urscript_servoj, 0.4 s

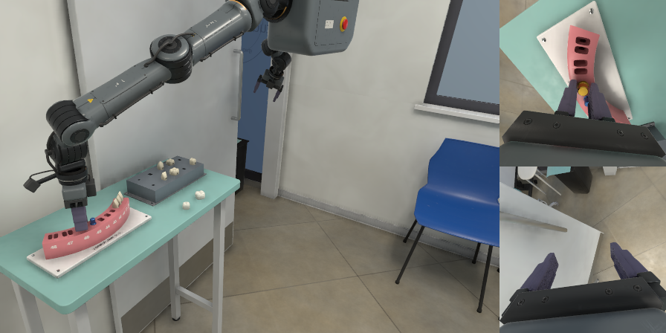R joints 85 35 -126 132 -84 -58 77, 360 -243 213, 51 -19 -84, -77 -54 -35, 94. L joints -5 61 30 15 -65 -29 -116, 119 807 81, 0 0 -100, 90 -44 0, 24. Torso joints 646. Base. Camera -683 1121 618, 57 -70 -42, -76 -65 6
servoj([1.4850, 0.6175, -2.2037, 2.3112, -1.4627, -1.0087, 1.3414]) # right
rq_move(0) # right
servoj([-0.0840, 1.0689, 0.5256, 0.2627, -1.1430, -0.5001, -2.0274]) # left
rq_move(191) # left
set_torso([0.646])
set_base([0.000, 0.000, 0.0000])

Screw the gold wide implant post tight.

servoj([1.4835, 0.6183, -2.2039, 2.3084, -1.4586, -1.0106, 1.3365]) # right
servoj([-0.1746, 1.0292, 0.7264, 0.3726, -1.1755, -0.6242, -1.3925]) # left
